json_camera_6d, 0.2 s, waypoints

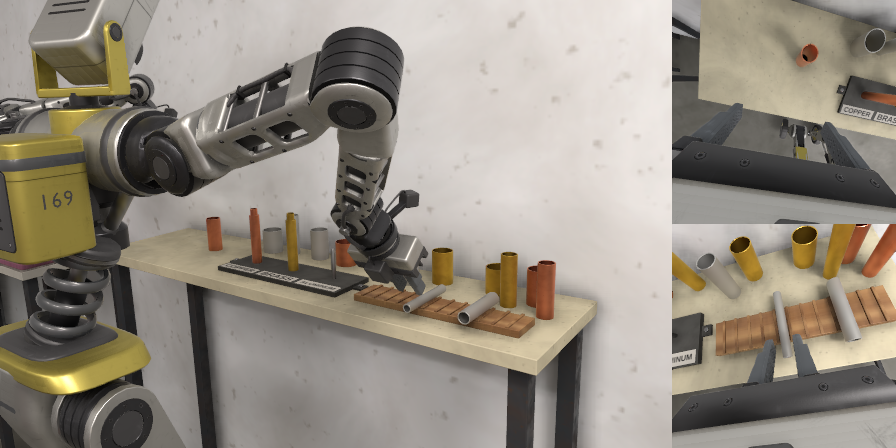R 123 101 1025, 44 59 68, 78 11 -61, 25. L -403 -103 1422, 15 92 35, 78 11 -61, 110. Base. Camera 393, -4 -97 -22
{"right": {"position": [0.123, 0.101, 1.025], "rotation": [0.433, -0.801, 0.413, 0.784, 0.109, -0.611], "gripper": 0.025}, "left": {"position": [-0.403, -0.103, 1.422], "rotation": [0.606, -0.367, 0.705, 0.781, 0.109, -0.614], "gripper": 0.110}, "base": [0.000, 0.000, 0.000]}

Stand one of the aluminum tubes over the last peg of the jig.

{"right": {"position": [0.122, 0.106, 1.026], "rotation": [0.441, -0.798, 0.411, 0.781, 0.116, -0.613], "gripper": 0.025}, "left": {"position": [-0.403, -0.103, 1.423], "rotation": [0.610, -0.356, 0.708, 0.779, 0.108, -0.617], "gripper": 0.110}, "base": [0.000, 0.000, 0.000]}
